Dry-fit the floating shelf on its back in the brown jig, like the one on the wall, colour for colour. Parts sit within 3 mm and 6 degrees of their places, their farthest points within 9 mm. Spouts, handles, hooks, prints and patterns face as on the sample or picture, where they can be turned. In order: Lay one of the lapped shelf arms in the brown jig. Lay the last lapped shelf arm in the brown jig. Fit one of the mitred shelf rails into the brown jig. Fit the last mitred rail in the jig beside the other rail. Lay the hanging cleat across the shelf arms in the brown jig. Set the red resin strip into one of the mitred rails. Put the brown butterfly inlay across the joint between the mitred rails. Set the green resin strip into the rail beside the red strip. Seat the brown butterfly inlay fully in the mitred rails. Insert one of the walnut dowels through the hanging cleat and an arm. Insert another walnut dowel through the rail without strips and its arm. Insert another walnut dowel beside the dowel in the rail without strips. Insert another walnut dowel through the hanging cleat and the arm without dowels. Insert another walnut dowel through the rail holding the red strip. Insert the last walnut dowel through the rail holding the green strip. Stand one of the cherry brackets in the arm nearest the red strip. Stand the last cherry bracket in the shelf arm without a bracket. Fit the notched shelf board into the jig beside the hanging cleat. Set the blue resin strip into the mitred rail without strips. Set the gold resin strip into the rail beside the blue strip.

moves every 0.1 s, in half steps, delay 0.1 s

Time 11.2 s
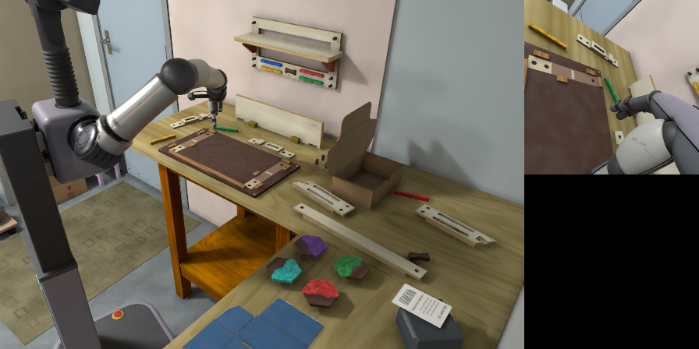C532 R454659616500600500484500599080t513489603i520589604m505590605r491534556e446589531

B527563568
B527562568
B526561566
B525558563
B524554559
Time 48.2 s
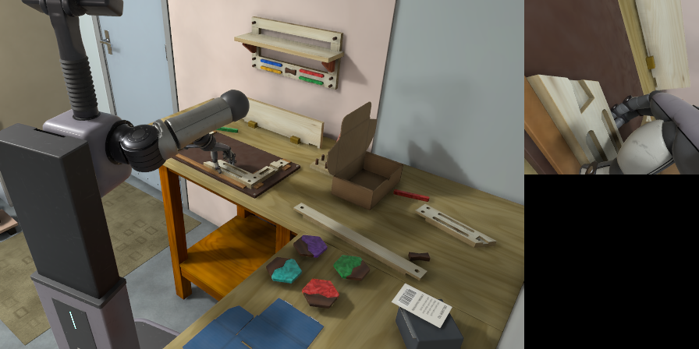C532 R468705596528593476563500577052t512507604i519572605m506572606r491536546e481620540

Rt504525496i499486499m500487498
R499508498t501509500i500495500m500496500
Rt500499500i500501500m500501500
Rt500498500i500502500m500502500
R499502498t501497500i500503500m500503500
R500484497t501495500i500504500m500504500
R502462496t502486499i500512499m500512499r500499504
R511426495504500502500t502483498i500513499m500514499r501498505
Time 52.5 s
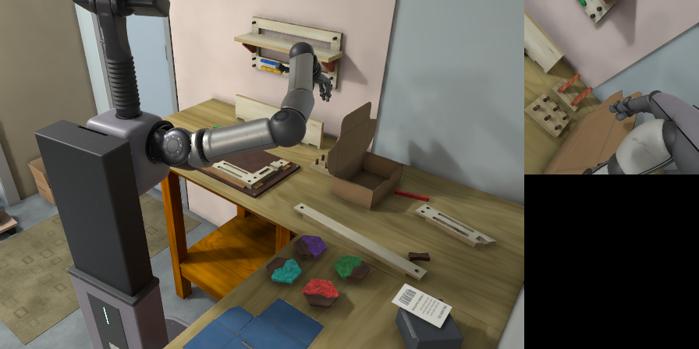C532 R554630569504600499571498571080t513491604i520588605m506588605r492534555e526611481

B533445469
B532447470
B529451472
B526457475
B522465479
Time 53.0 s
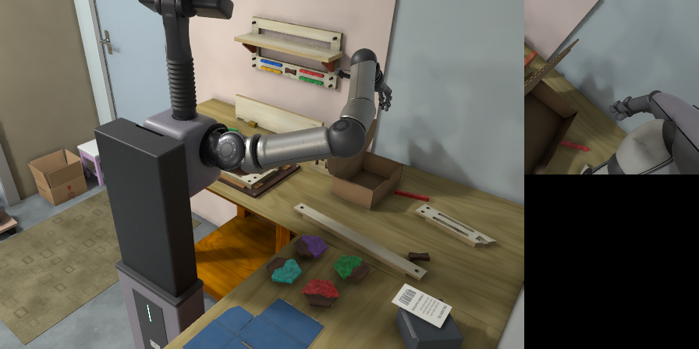C532 R591631554503600499578498563080t513491604i520588605m506588605r492534555e551611471

B517473485
B511482490
B505492495
hold
hold
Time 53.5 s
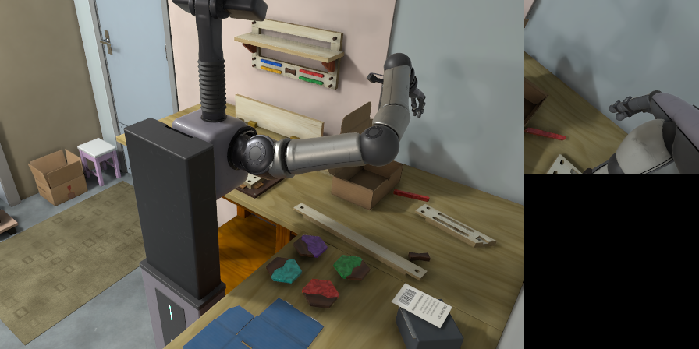C532 R609631545503600499581498559080t513491604i520588605m506588605r492534555e564611464

hold
hold
hold
hold
hold
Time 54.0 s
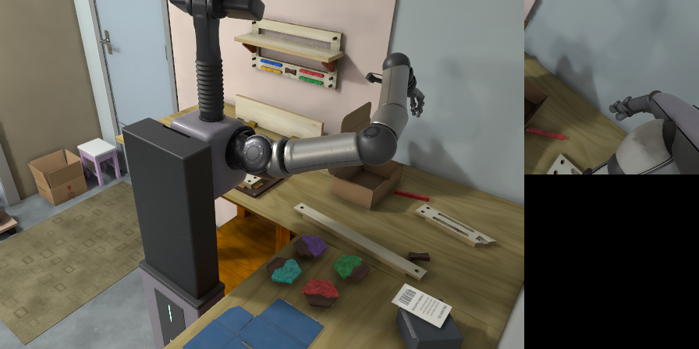C532 R608630545503600499581498559080t513491604i520588605m506588605r492534555e564611464

R508512494
R526532484500498500500
R550560470501496502500
R569584459
R583602451504494502500
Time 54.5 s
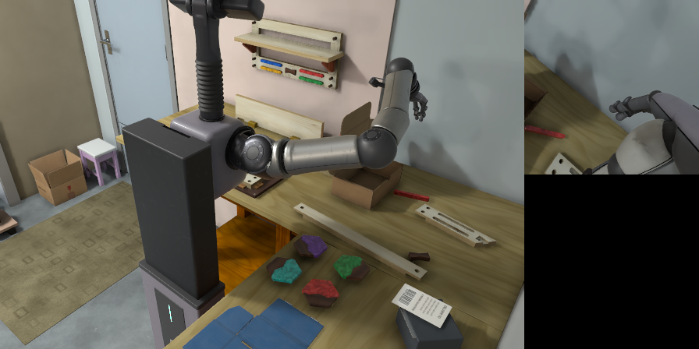C532 R612634543503600499580498559080t513491604i520588605m506588605r492534555e564613462

R589612446
R590618444503496500500
R588620440501496502500
R586622439
R585624437500498500500
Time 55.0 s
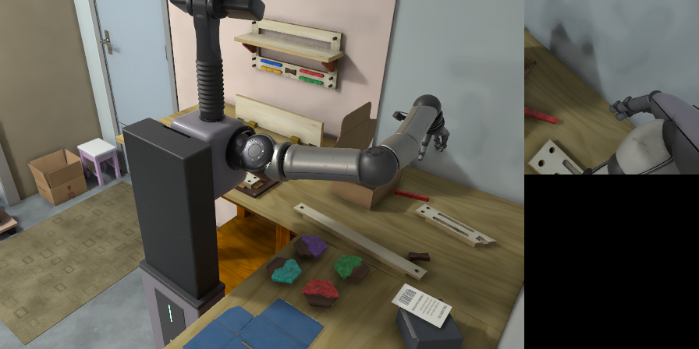C532 R631659531501600501578499562080t513491604i520588605m506588605r492534555e565623459

R582624439
R579624439
R573622443497500500500
R565614449
R547596462
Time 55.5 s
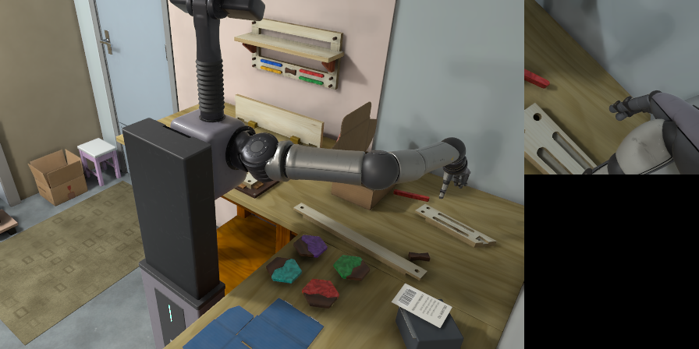C532 R647684519500600501578500563080t513491604i520588605m506588605r492534555e568627465

R529574475
R514546488
hold
hold
hold
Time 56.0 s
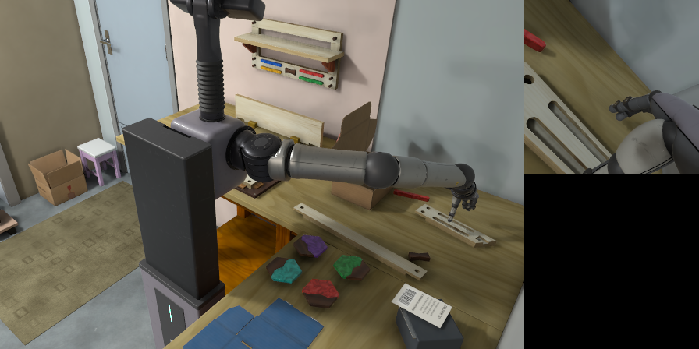C532 R652696515500600500578500563080t513491604i520588605m506588605r492534555e570631470

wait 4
R496496501
hold
hold
hold
R497504500t500506501i500495501m500496500
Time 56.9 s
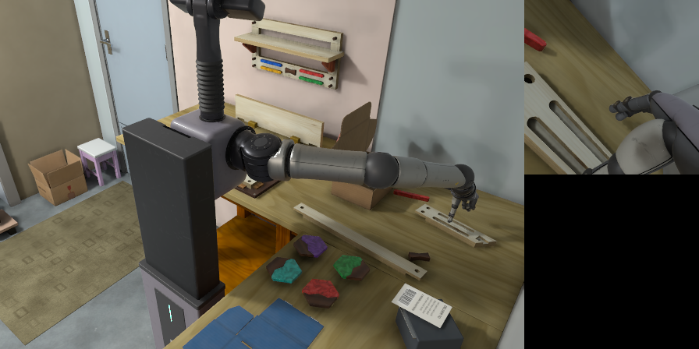C532 R652696515500600500578500563080t513491604i520588605m506588605r492534555e570631470

R496512501t500507501m500495500
R496520501i500495500m500495500
R496528501t500504500i500497500m500495500
R494538499t500503500i500497500m500495500
R496546501t500503500i500496500m500495500
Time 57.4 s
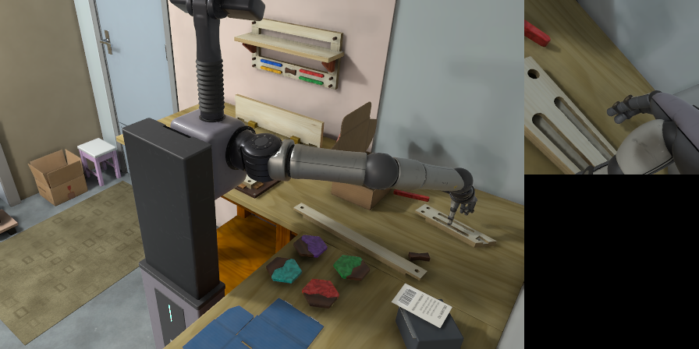C532 R652701515500600500578500563068t513500605i520581606m505580605r492534555e570632471

R497542500t500503500m500495500
R497534500t500503500i500497500m500495500
R497520500t500503500i500497500m500495500
Rt500503500i500497500m500495500
Rt500503500i500497500m500495500
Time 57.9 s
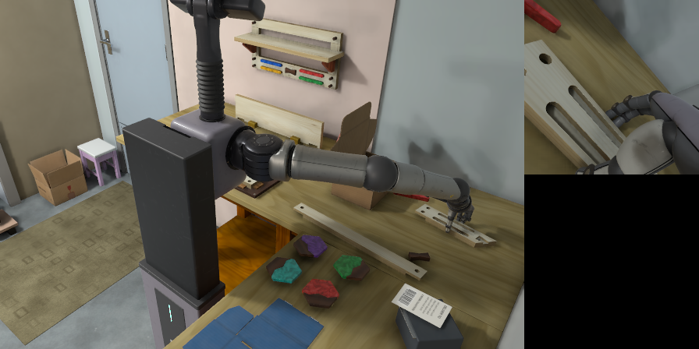C532 R652707515500600500578500563059t513503605i520576606m505574605r492534555e571635473

Rt500503500i500497500m500498500
Rt500498500i500497500m500501500
Ri500496500m500501500
hold
Rt500508500i500498500m500496500
Rt500517500i499495500m500492499r500500498
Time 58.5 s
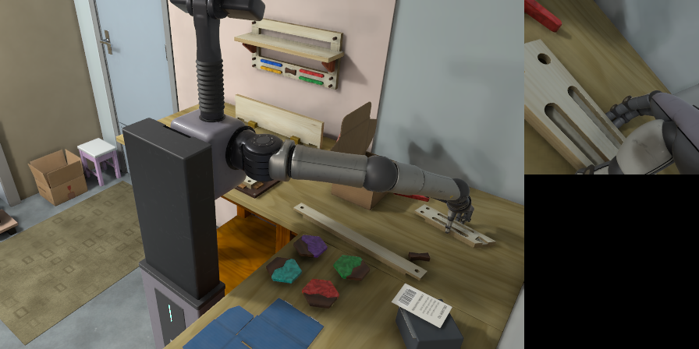C532 R652707515500600500578500563056t513502605i520571606m505572605r492534555e571635473

Rt501524498i499491499m500489498
R498494501t501521498i499490499r500500498
R498478501t501521498i499489499m500489498r500500498
R494454502m499488498r500500498
R477422509501502502500r500500498e492470457
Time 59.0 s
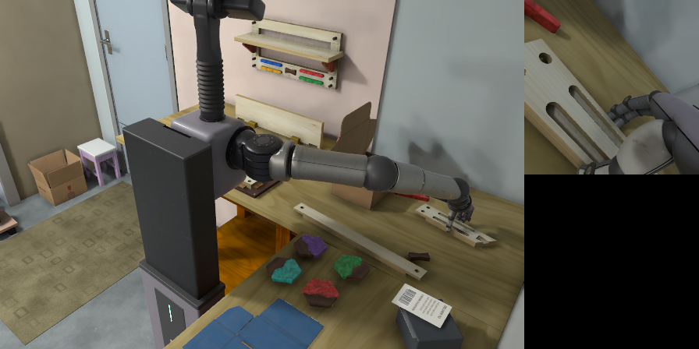C532 R652705515500600500578500563053t513506605i520571605m505571605r492534552e570634472

R458396517r500500498e482460439
R439376528e474464425
R423364537501502502500m500489498r500500498
R414360541
R411358544
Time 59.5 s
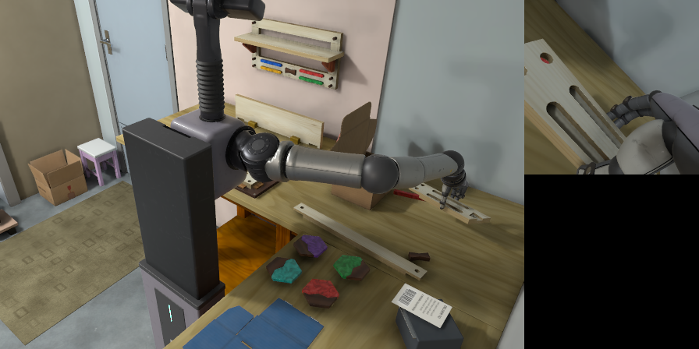C532 R640682520499600501578501562053t513505605i519571605m505571605r492534549e566628459

R410360546498502501500r500501498
R408360550498502501500
R406362554
R407364559501502502500
R405368563
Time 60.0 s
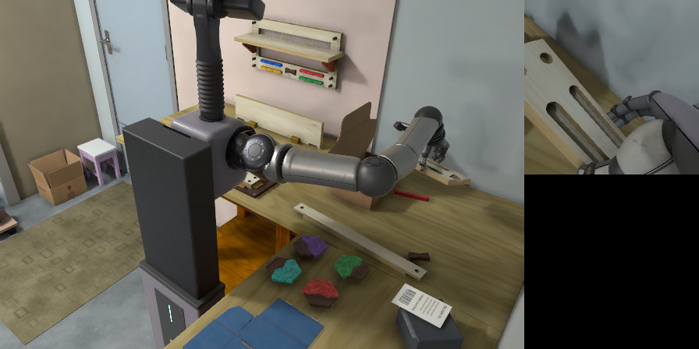C532 R623655531498600501579501561053t513505605i519571605m505571605r492535547e563624455

R405374567
R406380574502500499500
R410388576500500497500
R424408569
R441432554
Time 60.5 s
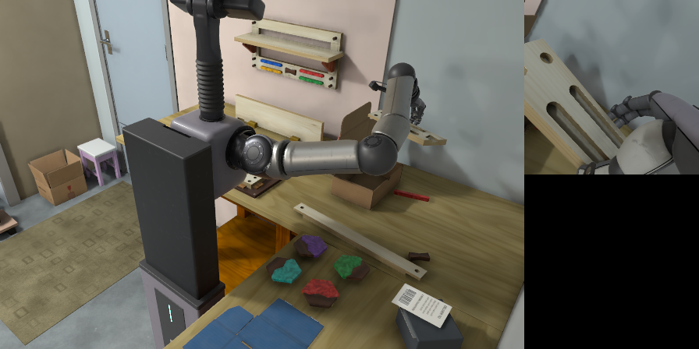C532 R607634543499600502579500561053t513505605i519571605m505571605r492535547e564615460

R461458535
hold
hold
hold
hold
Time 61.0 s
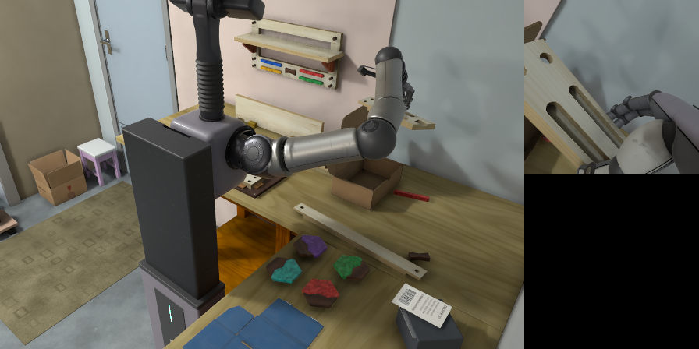C532 R601627549499600502579500561053t513505605i519571605m505571605r492535547e563608465

Rt500521497i500489499r500501499
B497505503
B491514508
B484524513
R485494503500498497500 B478532518
B473540523
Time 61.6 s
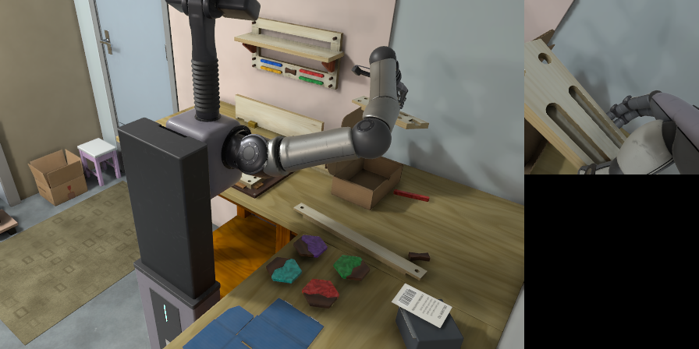C532 R592628554499600502578500563053t512505604i520571605m505571605r492536546e554608470

B469546527
R499498498 B465550529
B463553531
B463554532
B463553531
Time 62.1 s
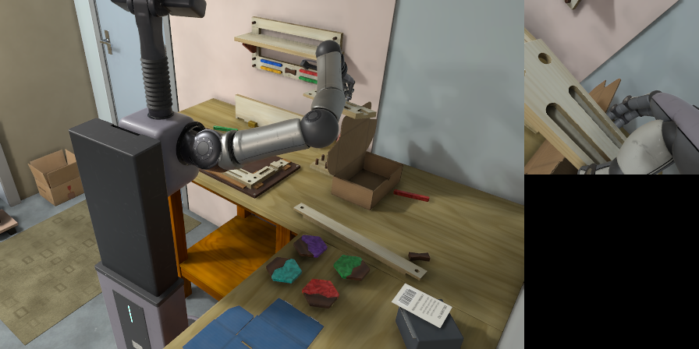C532 R553627570499600502570499572053t512505604i520571605m505571605r492536546e523608483

B465550530
B468547527
B472541524
B477534520
B483525515
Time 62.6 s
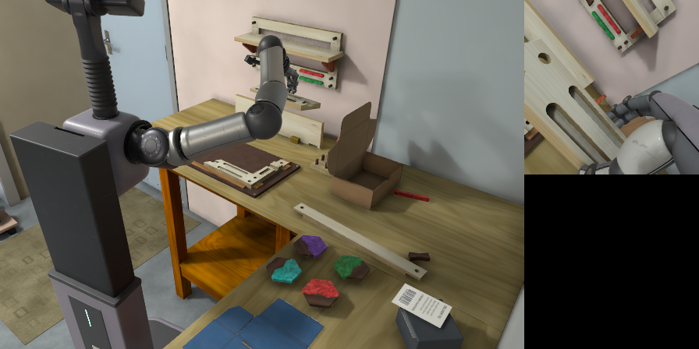C532 R514627581499600502562499578053t512505604i520571605m505571605r492536546e496608491

B489517509
Rt502522498 B495507504
hold
hold
hold
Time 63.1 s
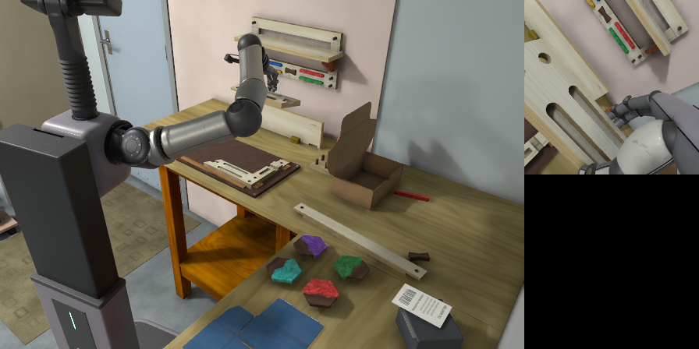C532 R505627583499600502560499580053t512505604i520571605m505571605r492536546e491608492

hold
hold
hold
hold
R486510512
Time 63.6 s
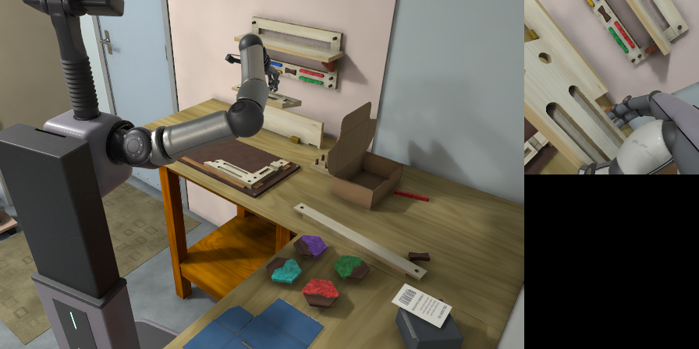C532 R505627583499600502560499580053t512505604i520571605m505571605r492536546e491608492

R467522526
R442544546500502497500
R422562563501502494500
R408576575501504494500
R399586579501504494500e487478575
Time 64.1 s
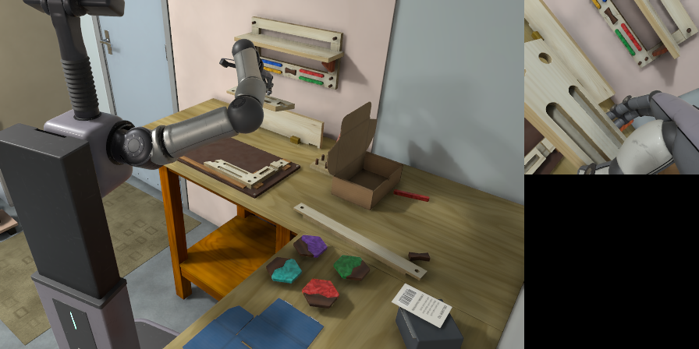C532 R498633589500600502561498579053t512505604i520571605m505571605r492536546e490606496

R392592579504502495500
R388594574504502495500
R388594570504502495500
R387596565504502495500e468492606
R386598561507502495500e463502610
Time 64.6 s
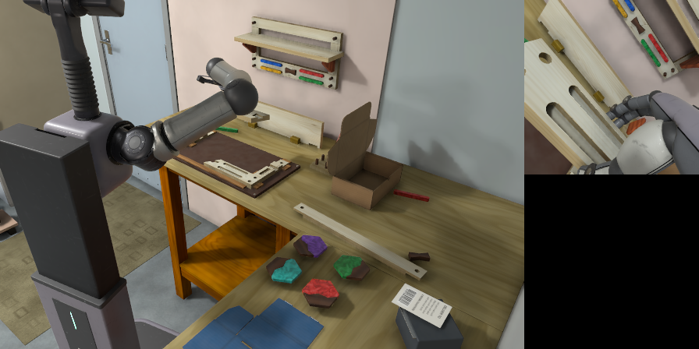C532 R479651605504600503562495578053t512505604i520571605m505571605r492536546e486601513

R386598557507502495500e457512612
R384600551509502496500
R383600546509500496500
R385602542509500496500
R387604538509500496500t503522498i499490499
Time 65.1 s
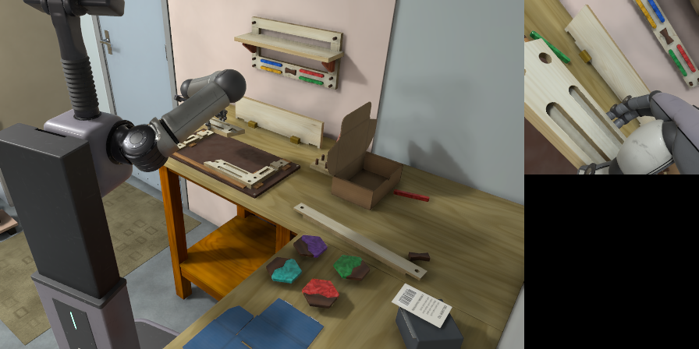C532 R454673617509599508563489577053t512505604i520571605m505571605r492536546e475604540

R396602532508500497500e432556595
R411596526508500497500e439564580
R436582516
R460564509
R481540504
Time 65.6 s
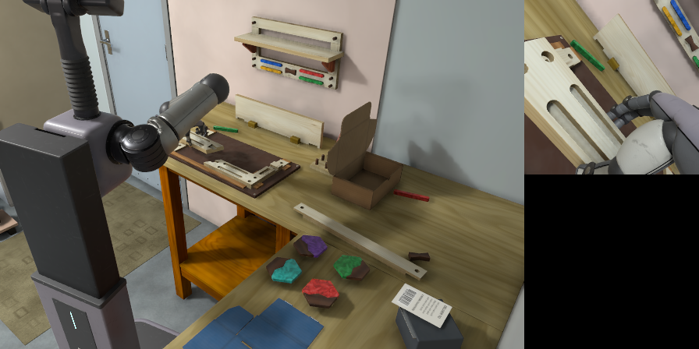C532 R437692624511599512563484576053t514505605i520571605m505570605r492536546e464615555

R491520501502500499500t500522498
hold
hold
hold
hold
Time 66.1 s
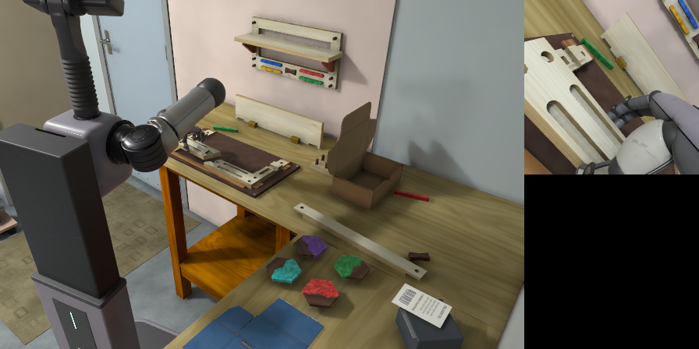C532 R436696624511599513563483576053t514505605i520571605m505570605r492536546e463617556

hold
R500498497
hold
Rt499522498
hold
R499498498
hold
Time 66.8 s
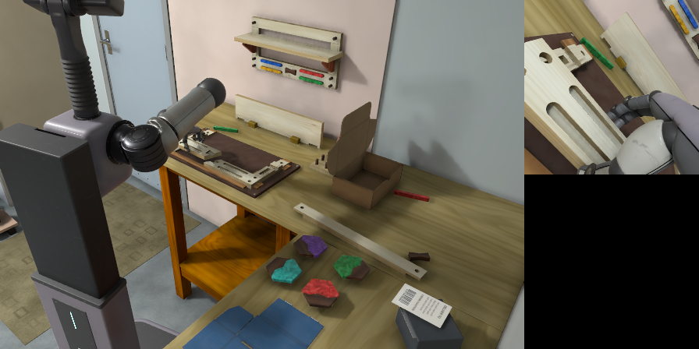C532 R436696624511599513563483576053t512505605i520570605m505571605r492536546e463617556

hold
R496504498
R494512499497502500500
R494518499
R494520499
R497520500
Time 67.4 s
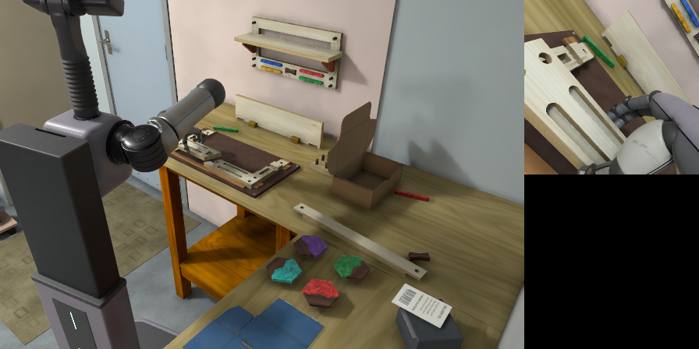C532 R435698624511599512563484576053t512505605i520570605m505571605r492536546e462618557

R497518500
R499518498
R499518498t502522498m500489498
R495518496
R492516496
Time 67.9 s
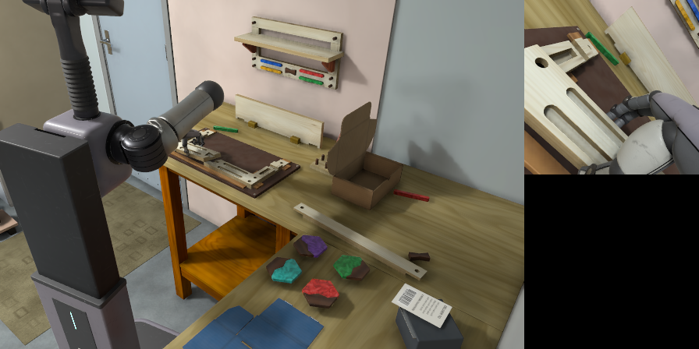C532 R435701624512599512564483575053t512505604i520571605m505571605r492536546e461620558

R489514495
R488508496
R490510497493500505500
R496512501485500510500t504521498
R500514503480498517500
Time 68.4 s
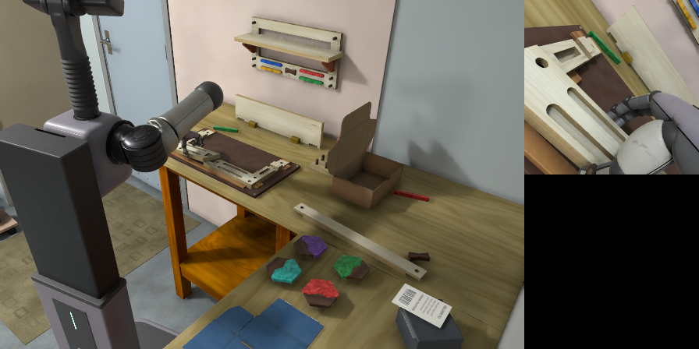C532 R434702623510599510564486575053t511506604i520571605m505572605r492536546e461620558

R501516504477498519500
R501516504
R501518502
R500516500495500503500
R500514500
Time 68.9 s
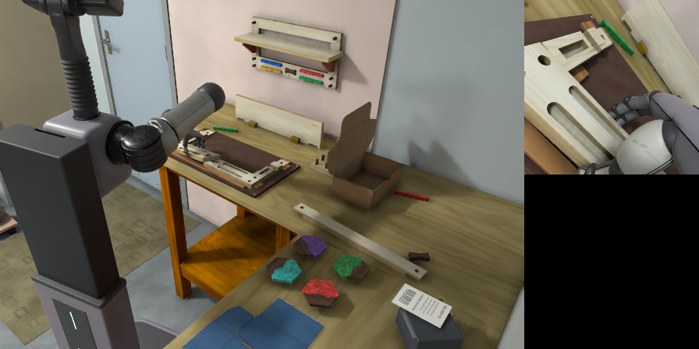C532 R435703624501600500564499577053t512506604i520571605m505571605r492536546e462621557

hold
hold
R499504498503500498500
R499492498508500494500
R500478497514500488500e500488497
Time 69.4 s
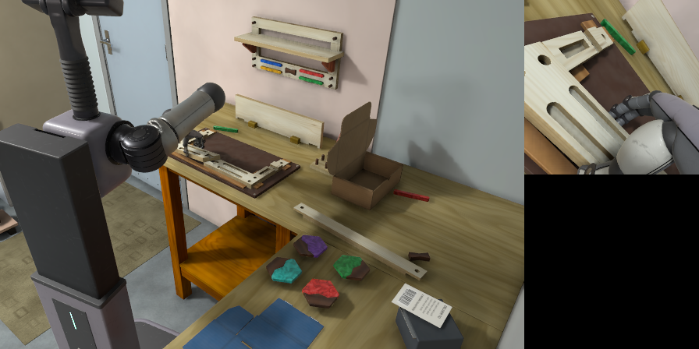C532 R435703624502600500564498577053t513506604i520571605m505571605r492536546e462620557

R499466496517500486500
R499458496517500486500
R499460496515500487500
R498472497511500492500
hold
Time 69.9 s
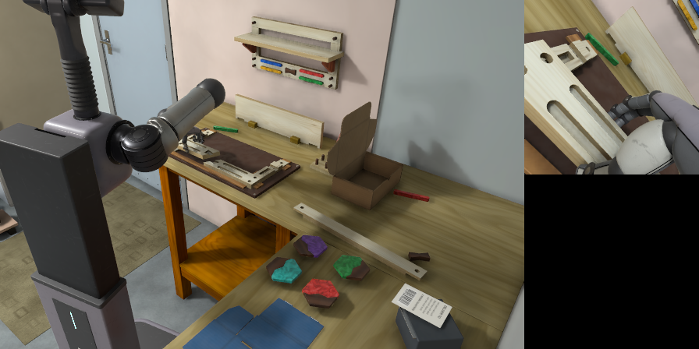C532 R435697624511599511563485576053t514505605i520571605m505570605r492536546e462617556

R497492500503500498500
hold
hold
hold
R500510497507496503500t500522498
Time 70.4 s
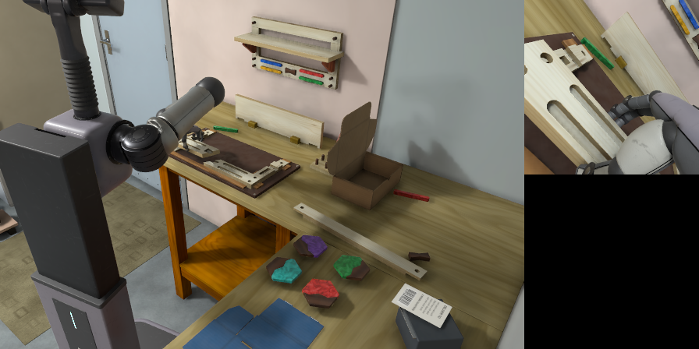C532 R435696624512599512563483576053t514505605i520571605m505570605r492536546e462616556

R503522498511490505500
R502528496509490506500
R500526497
R499522498
R497520500
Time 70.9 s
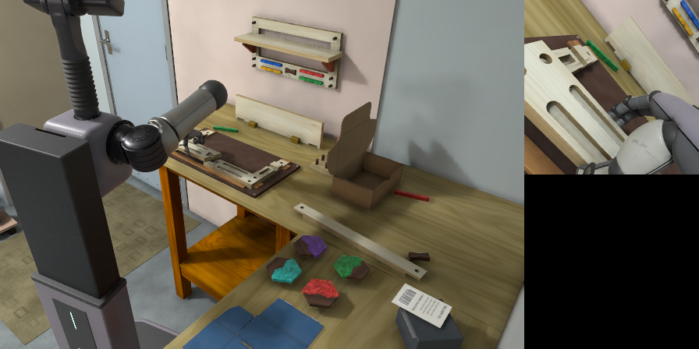C532 R436701624508598517560482578053t513505605i520571605m505570605r492536546e464619556

R497520500
R499520498
R496514498
R492508496t499522498
R489508495
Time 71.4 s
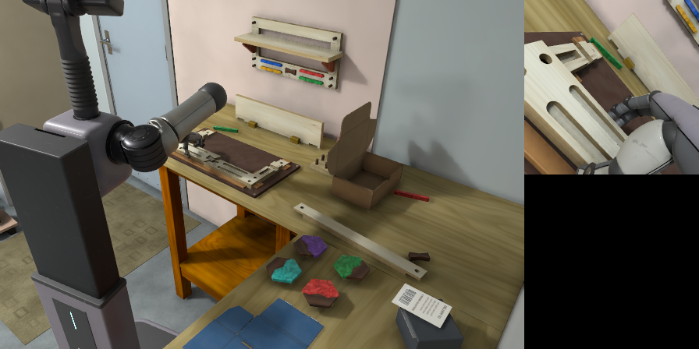C532 R435703624508598517560481578052t513505605i520571605m505571605r492536546e464620556

R489508495
R492510496495500506500
R496512498486500512500t502520498i499488499m500487497
R498516501480500517500
R500516503478500518500
